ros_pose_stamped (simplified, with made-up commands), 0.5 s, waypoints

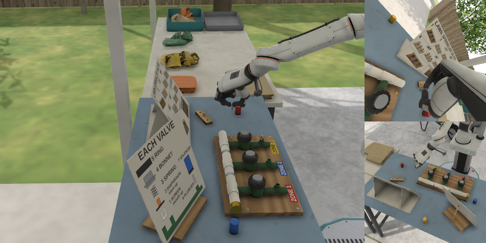R 714 -183 1017, -13 -38 -92, 95 -30 -1, 0, tips 25 53 154, 26 77 156, 9 63 89, -14 60 80, -31 59 72. Base. Camera 887 1140 1723, 2 -86 -51, -100 -2 -1
pose: {position: {x: 0.7136, y: -0.1835, z: 1.0166}, orientation: {x: 0.789, y: 0.580, z: -0.168, w: 0.115}}
gripper: {position: 0.0000}
thumb: {thumb_x: 0.0246, thumb_y: 0.0535, thumb_z: 0.1537}
index: {index_x: 0.0262, index_y: 0.0771, index_z: 0.1561}
middle: {middle_x: 0.0090, middle_y: 0.0631, middle_z: 0.0891}
ring: {ring_x: -0.0145, ring_y: 0.0601, ring_z: 0.0798}
little: {little_x: -0.0311, little_y: 0.0591, little_z: 0.0719}
base: {forward: 0.0000, left: 0.0000, turn_left: 0.000}

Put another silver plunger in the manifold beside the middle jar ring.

pose: {position: {x: 0.6139, y: -0.0134, z: 1.0100}, orientation: {x: 0.915, y: 0.342, z: -0.215, w: 0.013}}
gripper: {position: 0.0001}
thumb: {thumb_x: 0.0257, thumb_y: 0.0612, thumb_z: 0.1501}
index: {index_x: 0.0275, index_y: 0.0697, index_z: 0.1517}
middle: {middle_x: 0.0089, middle_y: 0.0626, middle_z: 0.0898}
ring: {ring_x: -0.0143, ring_y: 0.0597, ring_z: 0.0802}
little: {little_x: -0.0304, little_y: 0.0588, little_z: 0.0721}
base: {forward: -0.0001, left: -0.0001, turn_left: 0.000}
